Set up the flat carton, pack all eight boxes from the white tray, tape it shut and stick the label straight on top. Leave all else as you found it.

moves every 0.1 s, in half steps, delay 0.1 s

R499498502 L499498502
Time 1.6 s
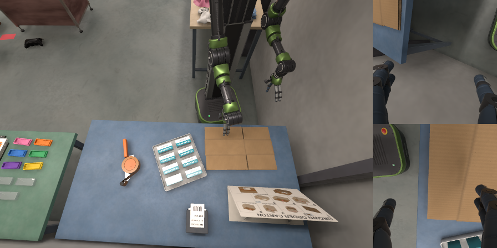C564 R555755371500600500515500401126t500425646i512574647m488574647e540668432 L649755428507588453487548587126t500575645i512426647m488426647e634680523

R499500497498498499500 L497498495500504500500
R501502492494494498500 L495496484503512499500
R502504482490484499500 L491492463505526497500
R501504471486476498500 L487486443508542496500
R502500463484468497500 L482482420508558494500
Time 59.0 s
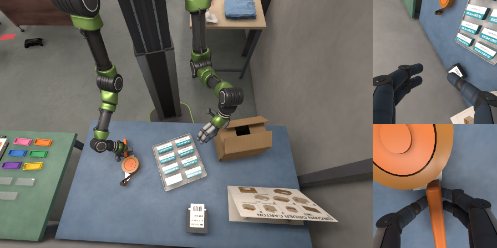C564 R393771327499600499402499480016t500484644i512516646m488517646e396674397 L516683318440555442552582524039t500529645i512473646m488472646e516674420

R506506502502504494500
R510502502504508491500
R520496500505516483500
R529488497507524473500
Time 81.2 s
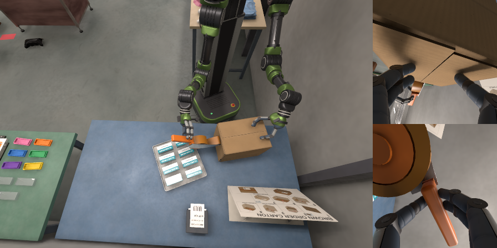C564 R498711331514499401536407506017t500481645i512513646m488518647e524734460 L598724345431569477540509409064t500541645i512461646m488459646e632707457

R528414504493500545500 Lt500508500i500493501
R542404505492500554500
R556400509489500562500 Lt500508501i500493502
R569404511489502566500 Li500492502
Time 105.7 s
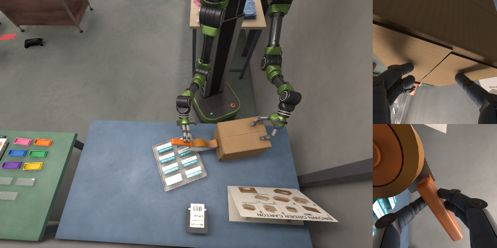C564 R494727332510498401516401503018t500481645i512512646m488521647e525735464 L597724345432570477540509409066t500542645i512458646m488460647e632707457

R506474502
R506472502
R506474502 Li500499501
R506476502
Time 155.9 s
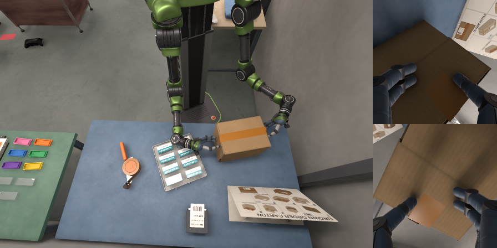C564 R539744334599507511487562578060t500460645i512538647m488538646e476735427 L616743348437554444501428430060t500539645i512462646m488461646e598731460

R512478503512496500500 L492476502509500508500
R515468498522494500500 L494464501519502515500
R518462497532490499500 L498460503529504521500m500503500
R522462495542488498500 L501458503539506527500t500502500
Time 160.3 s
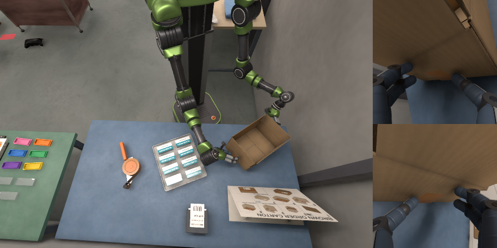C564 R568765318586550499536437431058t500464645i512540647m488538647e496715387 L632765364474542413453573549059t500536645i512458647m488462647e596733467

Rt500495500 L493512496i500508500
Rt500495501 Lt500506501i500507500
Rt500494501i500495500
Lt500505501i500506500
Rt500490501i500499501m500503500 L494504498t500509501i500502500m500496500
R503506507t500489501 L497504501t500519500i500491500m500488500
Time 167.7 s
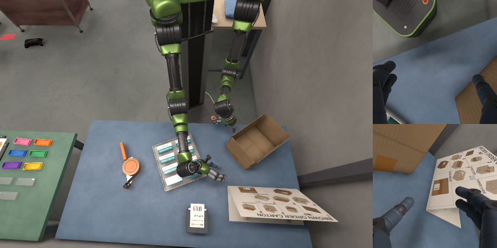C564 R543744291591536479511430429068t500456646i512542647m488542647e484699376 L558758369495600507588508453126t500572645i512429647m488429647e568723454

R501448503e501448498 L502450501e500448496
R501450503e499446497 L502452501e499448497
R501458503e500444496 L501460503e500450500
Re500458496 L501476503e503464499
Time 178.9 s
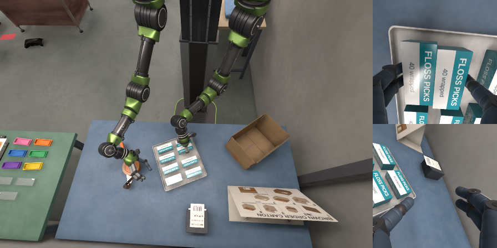C564 R439734288568536436474430433068t500456646i512542647m488542647e430688392 L490768339500600500534500406085t500551645i512449647m488449647e544713419

L534416493
L561406486500496500500
L585406479500494500500
L609408472500492500500
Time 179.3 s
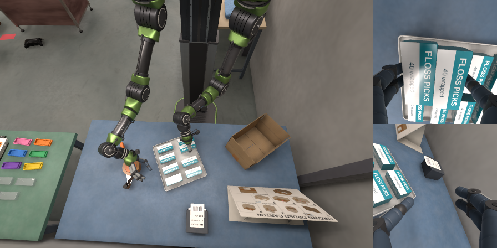C564 R439734288568536436474430433068t500456646i512542647m488542647e430688392 L499753337500600499536500407085t500551645i512449647m488449647e547714419

L623410469500490500500
L629410467502490498500
L633410468502490498500
L633410467502492498500
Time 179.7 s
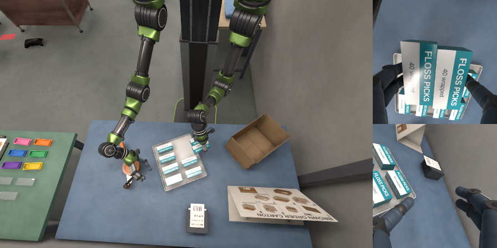C564 R439734288568536436474430433068t500456646i512542647m488542647e430688392 L520738331500600500541500409085t500551645i512449647m488449647e552714417

L635412470500492500500
L635416472500492500500
L639422476498490500500
L645434482500490498500
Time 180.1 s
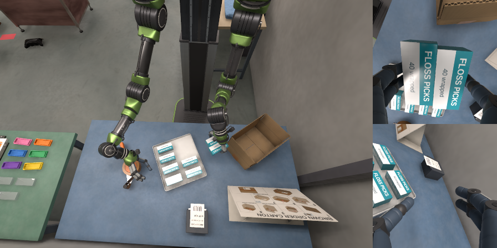C564 R439734288568536436474430433068t500456646i512542647m488542647e430688392 L544723326499600500546501411085t500551645i512449647m488449647e557713412

L649450490500490498500
L654466498500490498500
L656480506500488498500
L646490512500488498500
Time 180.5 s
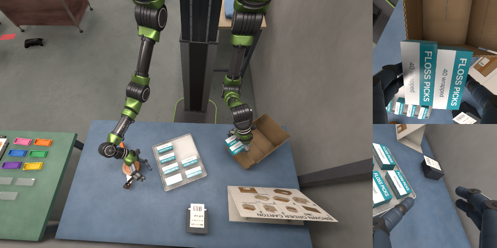C564 R439734288568536436474430433068t500456646i512542647m488542647e430688392 L570716325499600500551501414085t500551645i512449647m488449647e564713409

L627498515500490498500
L596500512
L566500511500496498500
L536498505
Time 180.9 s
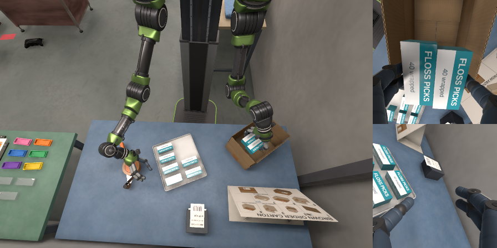C564 R439734288568536436474430433068t500456646i512542647m488542647e430688392 L589716327500600501555501417085t500551645i512449647m488449647e570713410

hold
hold
hold
hold
hold
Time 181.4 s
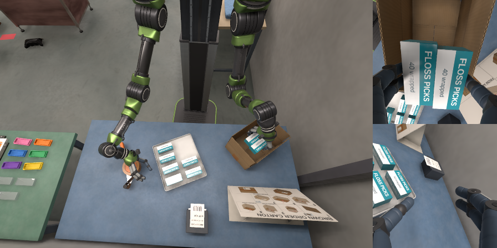C564 R439734288568536436474430433068t500456646i512542647m488542647e430688392 L591716327500600501556500417085t500551645i512449647m488449647e571713410

hold
L498498502
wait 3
L498510506
L496524508
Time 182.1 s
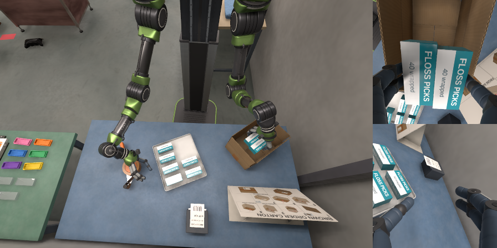C564 R439734288568536436474430433068t500456646i512542647m488542647e430688392 L590717327500600501556500417085t500551645i512449647m488449647e570713410

L494552508
L494576508
L496606508
L496626506
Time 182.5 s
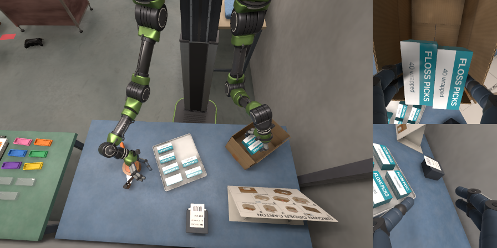C564 R439734288568536436474430433068t500456646i512542647m488542647e430688392 L589729328500600501556501417085t500551645i512449647m488449647e569715417

L498638504
L500642504
L500632502
L500620504
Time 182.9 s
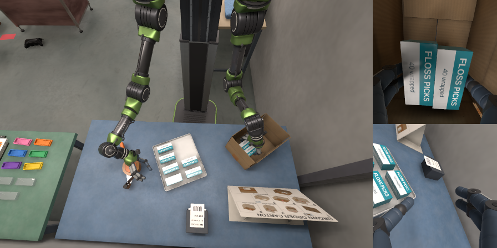C564 R439734288568536436474430433068t500456646i512542647m488542647e430688392 L589753329500600501556501417085t500551645i512449647m488449647e568717426

L500596502
L500576502
L500552502
L500538502498500500500
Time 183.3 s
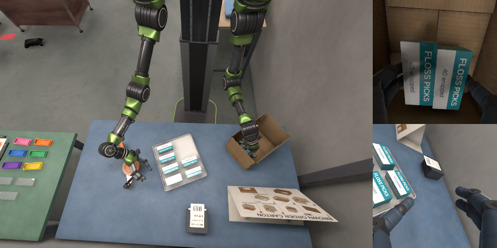C564 R439734288568536436474430433068t500456646i512542647m488542647e430688392 L589768329500600501556501417085t500551645i512449647m488449647e568718428

L500524502
L502514502
L502506502
hold
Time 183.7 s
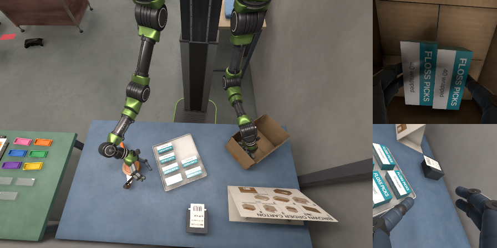C564 R439734288568536436474430433068t500456646i512542647m488542647e430688392 L589772329500600500556500417085t500551645i512449647m488449647e567718429

hold
L500498502
hold
Lt500488500i500510500m500509500
Lt500496500i500503500m500503500
Lt500501500i500499500m500499500
Lt500502500i500498500m500498500
Lt500503500i500497500m500497500
Lt500504500i500496500m500496500
Lt500507500i500494500m500494500
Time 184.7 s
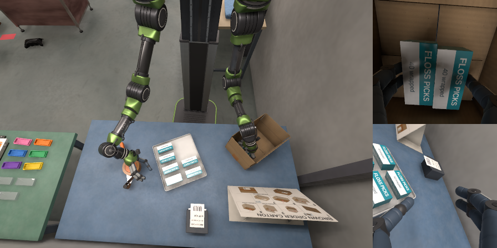C564 R439734288568536436474430433068t500456646i512542647m488542647e430688392 L589772329500600500556500417093t500555645i512445647m488445647e567718429

Lt500505500i500496500m500496500
Li500498500
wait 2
L500494502
L500484502
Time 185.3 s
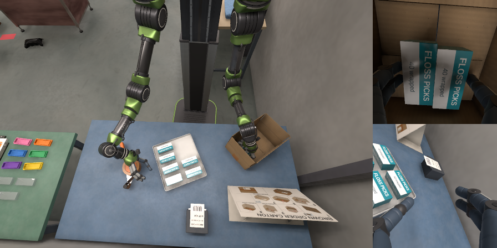C564 R439734288568536436474430433068t500456646i512542647m488542647e430688392 L589772329500600500556500417102t500560645i512441647m488441647e567718429

L500468502
L502450502
L502424502
L500400502
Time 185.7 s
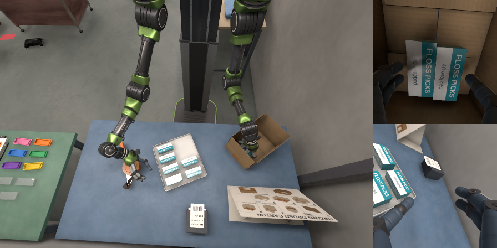C564 R439734288568536436474430433068t500456646i512542647m488542647e430688392 L589764329500600500556500417102t500560645i512441647m488441647e568718429

L500378500
L498362500
L494356500
L486360499
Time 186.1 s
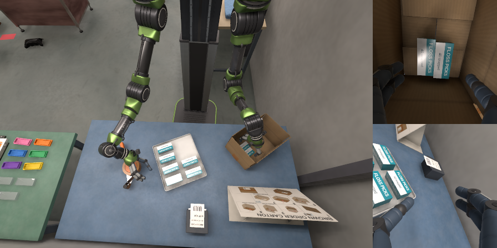C564 R439734288568536436474430433068t500456646i512542647m488542647e430688392 L589742329500600500556500417102t500560645i512441647m488441647e568717424

L464378495502502502500
L438400487502504504500
L407432484502508506500
L381458481504508506500
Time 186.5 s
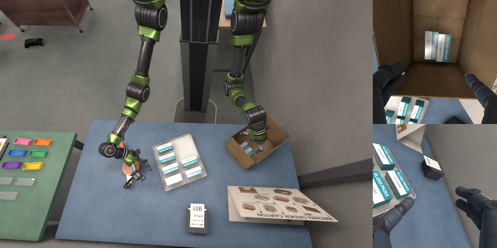C564 R439734288568536436474430433068t500456646i512542647m488542647e430688392 L579723326499600500554501416102t500560645i512441647m488441647e567714414

L363486482504508506500
L357506484504508506500
L354522488504508506500
L354532492502508506500
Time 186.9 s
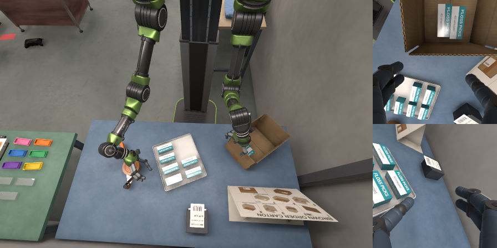C564 R439734288568536436474430433068t500456646i512542647m488542647e430688392 L555723323496600503550504413102t500560645i512441647m488441647e560713409

L354540496502508506500
L356544498500508506500
L358546500500508506500
L358546500498508504500
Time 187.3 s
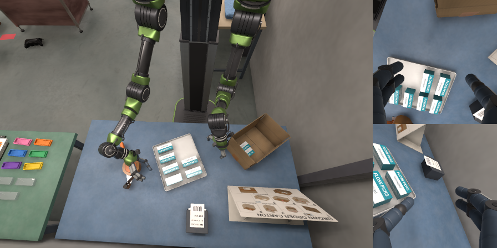C564 R439734288568536436474430433068t500456646i512542647m488542647e430688392 L529730322493600504545506411102t500560645i512441647m488441647e553712408

L358548504498508504500
L358548506496506504500
L358548508496506504500
L358548508496506504500
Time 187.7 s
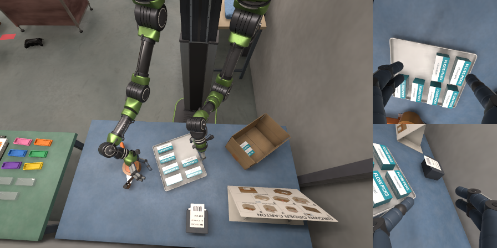C564 R439734288568536436474430433068t500456646i512542647m488542647e430688392 L504739322492600503542506409102t500560645i512441647m488441647e544709407

L357546510496508504500
L357544512496506504500
L359544514494506504500
L361542516492506504500
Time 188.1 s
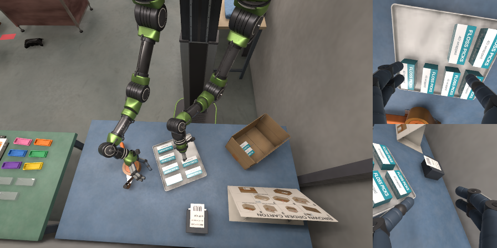C564 R439734288568536436474430433068t500456646i512542647m488542647e430688392 L479747323491600501538504408102t500560645i512441647m488441647e533704404

L373538517492506504500
L389532515494506504500
L417524513496504504500
L444516510496504504500
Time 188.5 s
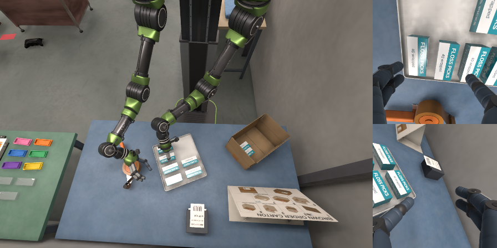C564 R439734288568536436474430433068t500456646i512542647m488542647e430688392 L458754326490599497535501406102t500560645i512441647m488441647e522698402

L470508507
hold
L500498502
hold
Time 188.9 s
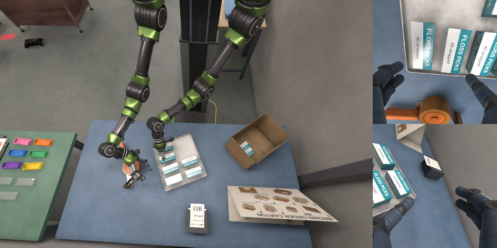C564 R439734288568536436474430433068t500456646i512542647m488542647e430688392 L454755326489599496534500406102t500560645i512441647m488441647e520696402

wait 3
L504498502
hold
hold
L504498500
hold
hold
L502502502t500504500i500496500m500496500
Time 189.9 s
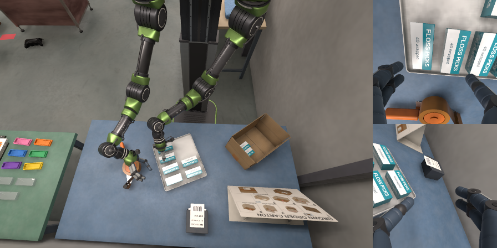C564 R439734288568536436474430433068t500456646i512542647m488542647e430688392 L455755326489599496534500406102t500560645i512441647m488441647e520697402

L502504502t500512500i500489500m500489500
L502512502i500489500m500489500
L502516502i500492500m500492500
L504522502
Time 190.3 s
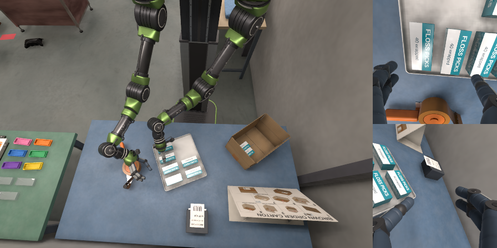C564 R439734288568536436474430433068t500456646i512542647m488542647e430688392 L454757326489599496534500406125t500572645i512429647m488430647e520697402

L504526502
L504530502
L502530502
L502530502
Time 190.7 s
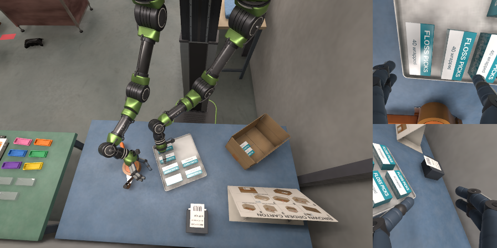C564 R439734288568536436474430433068t500456646i512542647m488542647e430688392 L455762326489599496534500406126t500572645i512428647m488429647e520696402

L502530502
L504532502
L504532502
L502528502
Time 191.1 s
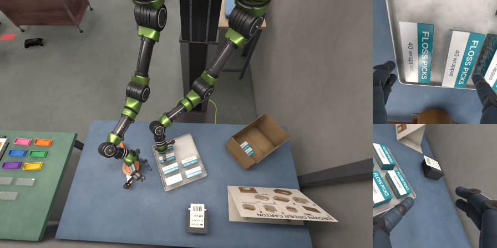C564 R439734288568536436474430433068t500456646i512542647m488542647e430688392 L455768326489599496534500406126t500572645i512428647m488429647e519695401

L502524502498498502500
L502518502
L502514502
hold
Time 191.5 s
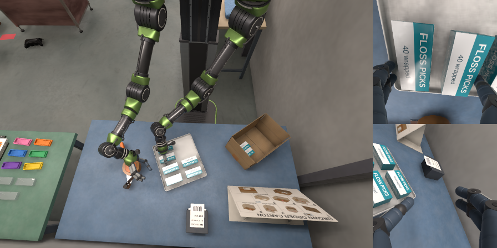C564 R439734288568536436474430433068t500456646i512542647m488542647e430688392 L455772326488599495534500406126t500572645i512428647m488429647e519695401

hold
hold
Lt500495500i500504500m500504500
Lt500487500i500512500m500512500
Lt500487500
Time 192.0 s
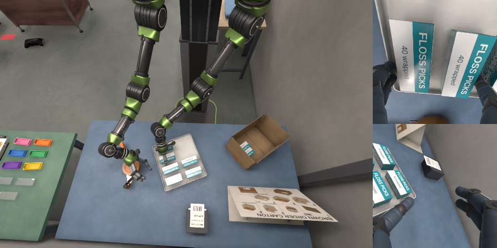C564 R439734288568536436474430433068t500456646i512542647m488542647e430688392 L454772326488599496534500406122t500569645i512429646m488431647e518694400

Lt500488500i500513501m500511500
Lt500488500i500512500m500511500
Lt500495500i500512500m500511500
Lt500499500i500504500m500499500
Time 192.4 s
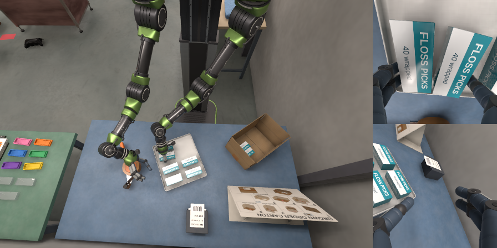C564 R439734288568536436474430433068t500456646i512542647m488542647e430688392 L455773326488599496534500406091t500554645i512445647m488446647e518695400

Lt500495501m500501501
Lt500484500i500505501m500508501
Lt500476499i500515501m500517500
Lt500476498i500519501m500520500
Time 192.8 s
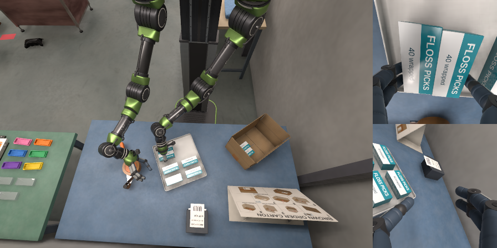C564 R439734288568536436474430433068t500456646i512542647m488542647e430688392 L454772326488599495534500406087t500550646i512446647m488446647e518695400

Lt500476497i500523499m500523499
Li500521499m500522499
Lt500479498i500520499m500521499
Lt500480498i500518499m500518499
Lt500482499i500516500m500517500
Lt500483499i500514500m500515500
Lt500484500i500513500m500514500
Lt500485500i500512500m500513500
hold
Lt500485500m500512500
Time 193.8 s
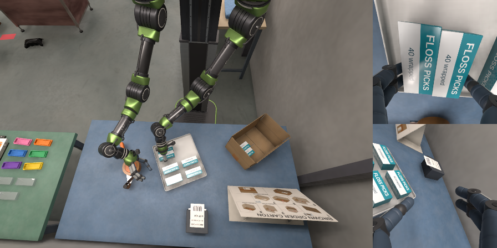C564 R439734288568536436474430433068t500456646i512542647m488542647e430688392 L454772326488599495534500406086t500551645i512448647m488448647e518695400

hold
hold
hold
Lm500513500
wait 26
L504492502
L504484502
L504468502
L506452500
L516434501502500500500
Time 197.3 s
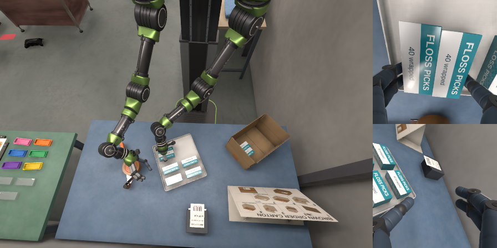C564 R439734288568536436474430433068t500456646i512542647m488542647e430688392 L455769326488599495534500406086t500551645i512448647m488448647e520696401

L534424499
L562418497504498498500
L590418496504496498500
L616424495504494498500
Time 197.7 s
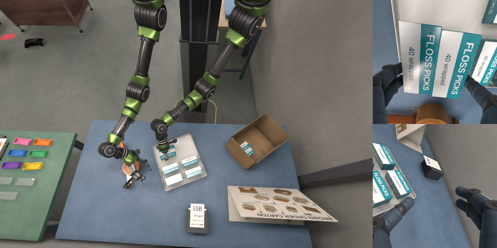C564 R439734288568536436474430433068t500456646i512542647m488542647e430688392 L461757326488599497535501406086t500551645i512448647m488448647e526701404

L634432496504494500500
L642434496504494500500
L644434498504494500500t500484500
L644434500504494500500
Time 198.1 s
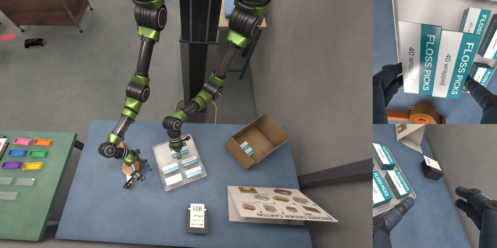C564 R439734288568536436474430433068t500456646i512542647m488542647e430688392 L484745325488599498538503408086t500551645i512448647m488448647e539708408

L644434504
L646432506502494500500
L646432506502494500500
L646432508502494500500
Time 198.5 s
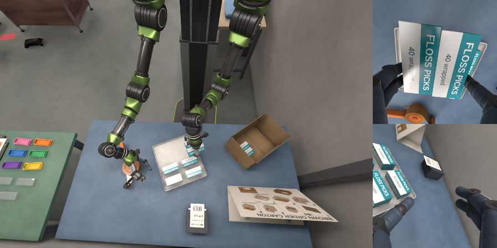C564 R439734288568536436474430433068t500456646i512542647m488542647e430688392 L508733325487599499541504409086t500551645i512448647m488448647e549712411

L646434510502494498500
L646438512502494498500
L647444516502492498500
L649454518500492498500
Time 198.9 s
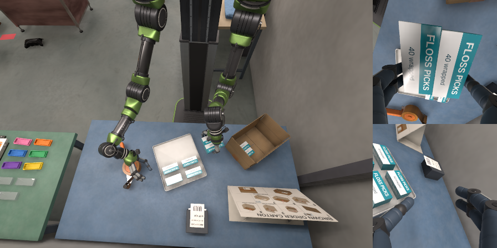C564 R439734288568536436474430433068t500456646i512542647m488542647e430688392 L533722327487599500544505411086t500551645i512448647m488448647e557713412

L653462522500492498500
L655476524498492498500
L655486528498492498500
L655494530498492500500
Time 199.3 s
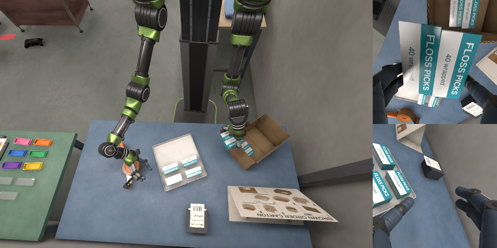C564 R439734288568536436474430433068t500456646i512542647m488542647e430688392 L560716331487599498549505413086t500551645i512448647m488448647e564715415

L655498532498492498500
L655500534496492498500
L651504536496492498500
L639504534496494498500
